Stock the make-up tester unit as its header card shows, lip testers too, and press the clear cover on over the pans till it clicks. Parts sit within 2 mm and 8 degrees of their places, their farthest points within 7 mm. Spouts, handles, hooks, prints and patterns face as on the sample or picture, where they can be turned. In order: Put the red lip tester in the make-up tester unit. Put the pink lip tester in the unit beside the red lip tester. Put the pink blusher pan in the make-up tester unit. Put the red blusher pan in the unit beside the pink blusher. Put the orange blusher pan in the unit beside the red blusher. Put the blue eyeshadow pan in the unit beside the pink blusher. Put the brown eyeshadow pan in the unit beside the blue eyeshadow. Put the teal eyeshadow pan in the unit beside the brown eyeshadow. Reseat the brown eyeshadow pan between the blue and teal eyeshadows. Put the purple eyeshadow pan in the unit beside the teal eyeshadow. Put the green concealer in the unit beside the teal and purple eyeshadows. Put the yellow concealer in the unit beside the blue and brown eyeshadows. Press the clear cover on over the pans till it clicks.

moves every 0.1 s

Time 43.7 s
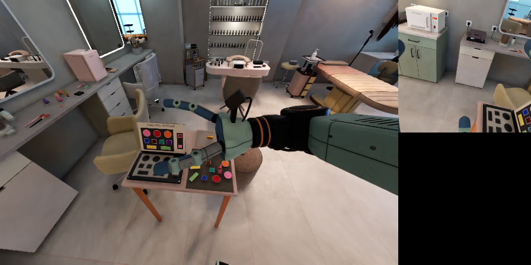C544 R487551293401512494499536593142t500418647i571541647m429541647e554510217

hold
B501502504
B504506515
B508512529
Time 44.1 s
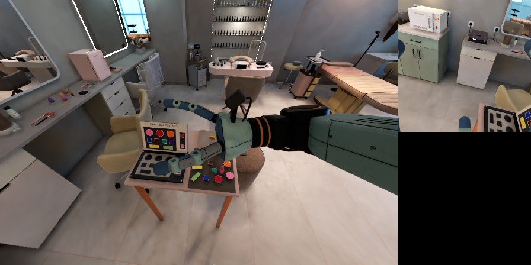C544 R487551294401511494499536593142t500418647i571541647m429541647e554510217

B512518543
B515524555
B517528564
B518530569
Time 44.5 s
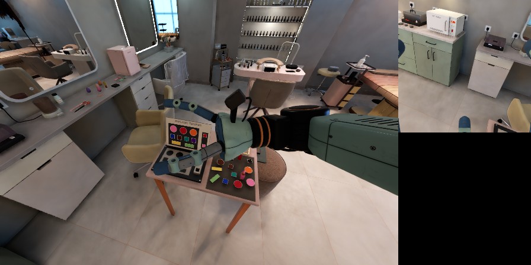C544 R487551293401512494499536593142t500418647i571541647m429541647e555510216

B519531573
B519530571
B518529568
B516526561
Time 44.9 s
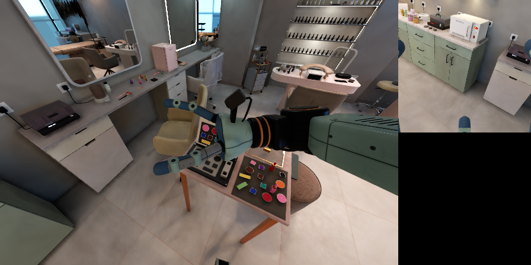C544 R487551293401512494499536593142t500418647i571541647m429541647e555510215

B513522551
B510517540
B507511527
B504505512
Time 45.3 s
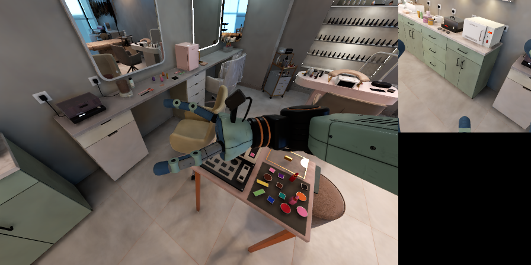C544 R487551293401512494499536593142t500418647i571541647m429541647e555510217

hold
hold
hold
hold
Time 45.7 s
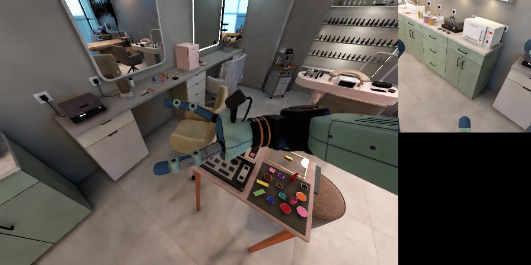C544 R487551293401512494499536593142t500418647i571541647m429541647e554510217

hold
R510505503498502496500t500509500i492495500m508495500
R521510506497504491500t500512500i490494500m510494500
R532516509496505486500t500511500i490495500m510495500
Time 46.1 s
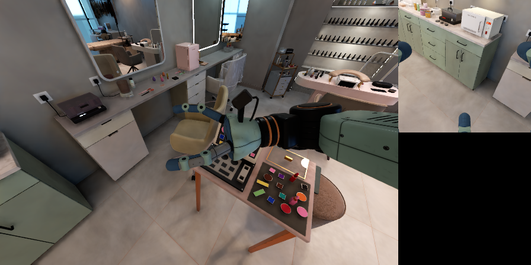C544 R493554295402520498506539592128t500428647i562536647m438536647e554510216

R540521512494506482500t500508499i491495499m509495499
R545524514493508480500t500506500i491495500m509495500
R546526515494508479500t500505500i491494500m509494500
R547528515494508478500t500506500i490494500m510494500
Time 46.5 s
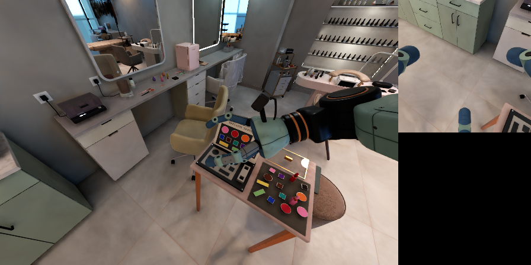C544 R510564301411545504525542587110t500435647i554531647m446531647e552510217

R546528515495508479500t500507500i491495500m509495500
R545529515496508480500t500508500i496498500m504498500
R545530515496508480500t500508500i497498500m503498500
R545531514496507480500t500502500i499499500m501500500
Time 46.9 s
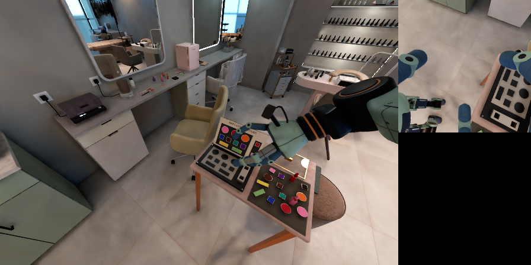C544 R533579308431572510549536579091t500444647i546527647m454527647e553510221

R545532514497507480500t500505500i487492498m513492498
R544532515498507481500t500501500i499499500m501499500
R543533514499506482500t500504500
R542533514499506482500
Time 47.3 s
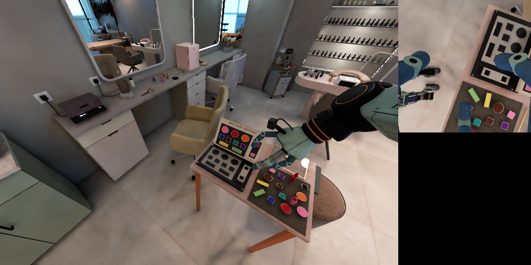C544 R553594314454588513565523573085t500447647i543524647m457524647e555511228

R543535514499506482500i503502500
R543535515500505482500m499501500
R542535514501504483500
R541536514501503484500
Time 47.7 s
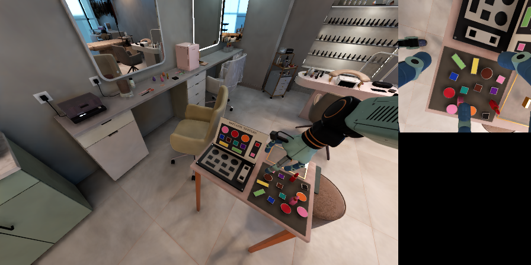C544 R573610320478596515573506568086t500448647i545526647m456526647e558513236

R541537513501503484500
R541537513502503485500
R540538513502502486500
R539538513502501486500
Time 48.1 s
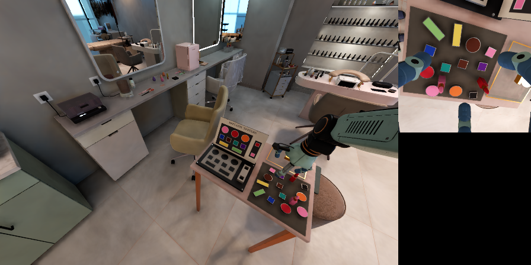C544 R591626326499598518575489565087t500448647i545526647m456526647e563517247

R536535513503501487500
R530530510503500490500
R521522507502500493500
R511512504
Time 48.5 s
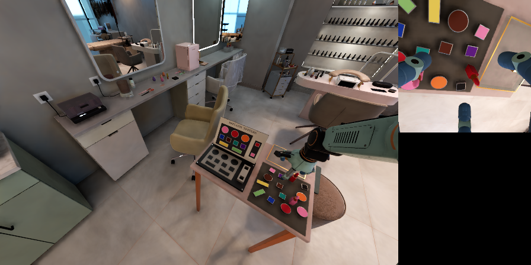C544 R603637330511597520573478564087t500448647i545526647m456526647e568522256

R503504501500500498500
hold
hold
R507498502t500506500i495497500m505497500
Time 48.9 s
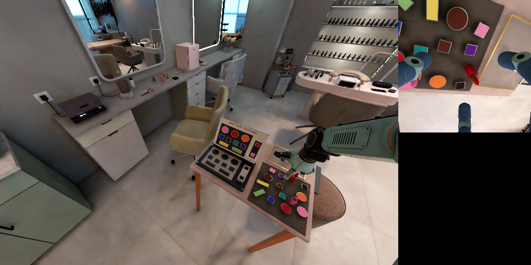C544 R604637330513597520573477564086t500448647i545526647m456526647e568522256

R516498504500500499500t500512500i490494500m510494500
R527506506499500497500t500512500i490494500m510494500
R533516508499500496500t500512500i489494500m510494500
R535521509499500495500t500512500i489494500m511494500
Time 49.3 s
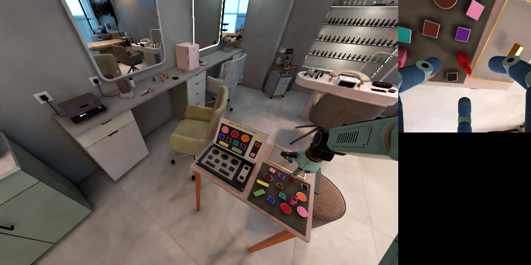C544 R616641333517597519572475565060t500462647i534519647m466519647e572526261

R533523509499500495500t500513500i489494500m511494500
R523521505t500505500m508496500
R513517503t500510497i488493496m512493496
R506510501t500503500i496498500m504498500
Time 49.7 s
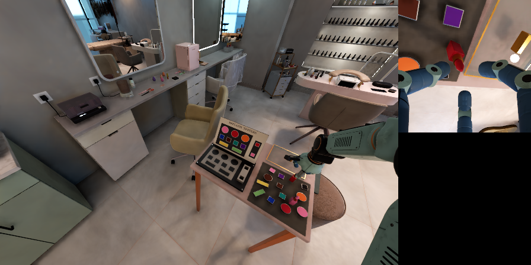C544 R625650335520596518571473565034t500474646i522512645m478513645e579532268

Rt500511496i488493495m512493495
R500500500500500499500t500520491i477487487m523487487
R499500500t500498501i502501501m498501501
hold
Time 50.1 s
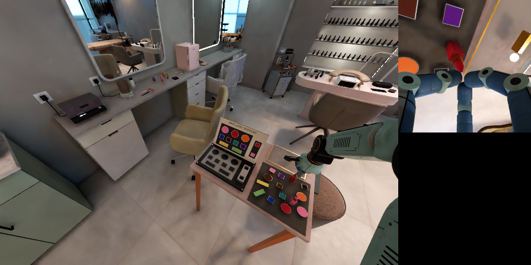C544 R625650336520596518571473565010t500484643i510506641m490506641e579533268

Rt500485506i516510508m484509508
Ri509505503m491505503
hold
hold
hold
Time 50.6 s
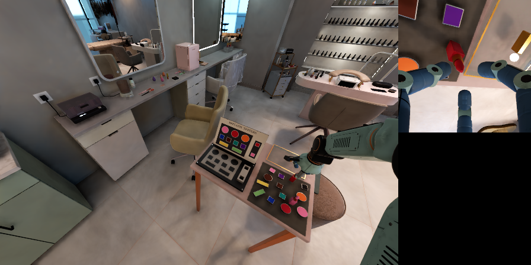C544 R625650336520596518571473565037t500473647i523513646m477513647e579533268

hold
R500507500
R500514501
R500519501
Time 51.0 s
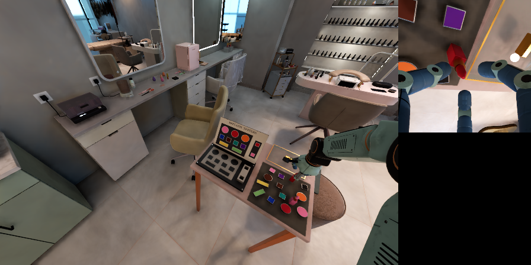C544 R625654336520596518571473565037t500473647i523513646m477514647e580534269

R500521501501500500500
R500522500
R500519500t500505500i495497500m504497500
R500513500i491495500
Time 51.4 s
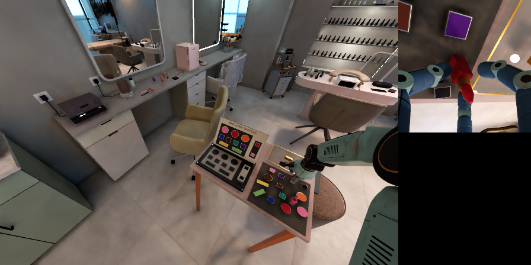C544 R625663336520596519571472565034t500475647i522512647m478513647e582538273

R500507500t500505500i496498500m504497500
R500503499t500505500i495498500m505498500
Rt500505500i497499500m505498500
Rt500501499i498499499m502499499
